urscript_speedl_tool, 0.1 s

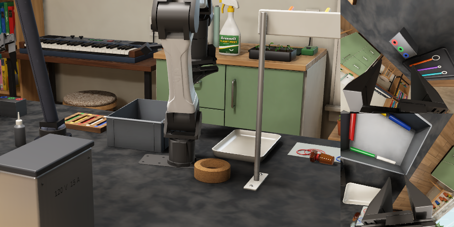R 25 348 1479, 0 98 21, -25 -20 95, 35. L -502 352 1678, 22 89 39, -95 29 -15, 75. Camera 480, 0 27 96, 100 0 0

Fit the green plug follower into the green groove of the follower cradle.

speedl(in_tool([0.061, -0.030, -0.004, 0.16, -0.03, -0.68]), a=5) # right
rq_move(150) # right
speedl(in_tool([0.000, 0.000, 0.000, 0.00, 0.00, 0.00]), a=5) # left
rq_move(0) # left
